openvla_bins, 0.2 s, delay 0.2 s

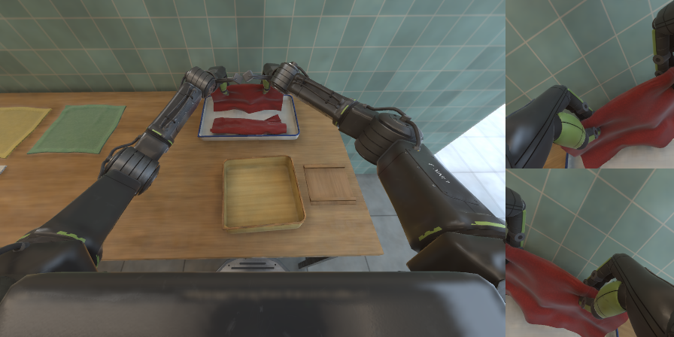R 46 -314 716, -14 18 97, -1 -98 18, 1, tips 15 32 125, 25 51 126, 6 47 125, -10 43 56, -22 42 52. L -103 -309 725, 15 18 97, 1 98 -18, 0, tips 16 -35 125, 25 -51 126, 7 -47 124, -10 -43 56, -22 -42 51. Base. Head 0 57. Camera 540, 0 -54 -84

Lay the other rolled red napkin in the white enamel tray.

128 128 128 128 128 128 0 128 128 128 128 128 128 128 128 128 128 128 128 128 128 128 128 128 128 128 128 128 0 128 126 127 127 129 128 127 129 127 128 128 128 128 128 128 128 128 128 128 128
